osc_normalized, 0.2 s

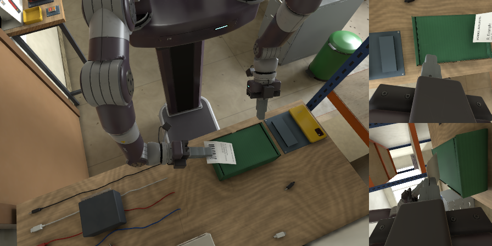R 465 -66 965, 18 95 -24, -3 -24 -97, 0. L 389 153 968, 59 -12 -80, -19 -98 0, 0. Base. Camera 663 -179 1629, -44 9 -90, 27 96 -3

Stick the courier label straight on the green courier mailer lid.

[0.026, 0.240, 0.001, -0.006, 0.002, 0.208, 0.99, 0.000, 0.002, 0.000, 0.000, 0.000, 0.000, 1.00, 0.000, 0.000, 0.000]
